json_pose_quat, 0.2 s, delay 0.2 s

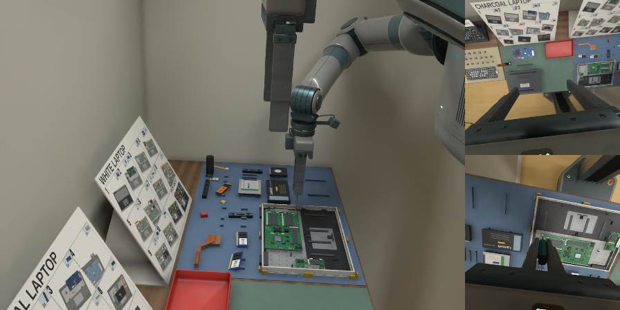R 353 -390 94, 0 -1 -100, 2 100 -1, 19. L 485 193 513, 0 0 -100, 0 -100 0, 128. Base. Camera 550 908 736, -1 -92 -39, -100 -1 3
{"right": {"position": [0.353, -0.390, 0.094], "rotation": [0.000, -0.009, -1.000, 0.003], "gripper": 0.019}, "left": {"position": [0.485, 0.193, 0.513], "rotation": [0.000, 1.000, 0.001, -0.001], "gripper": 0.128}, "base": [0.000, 0.000, 0.000]}

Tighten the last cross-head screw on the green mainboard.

{"right": {"position": [0.353, -0.390, 0.091], "rotation": [-0.001, -0.515, -0.857, 0.000], "gripper": 0.000}, "left": {"position": [0.486, 0.193, 0.513]}}
